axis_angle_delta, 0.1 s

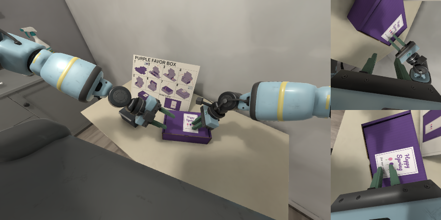R 494 -9 99, -10 45 -89, 97 23 1, 19. L 414 107 189, 23 -77 -60, 59 -38 71, 50. Base. Head 20 50. Camera 164 27 573, 60 22 -77, 34 -94 0

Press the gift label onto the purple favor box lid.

right position: 0.2 -0.8 -1.3; rotation: -0.01 0.78 0.63 0.2
left position: 0.0 0.0 0.0
base: 0.0 0.0 0.0
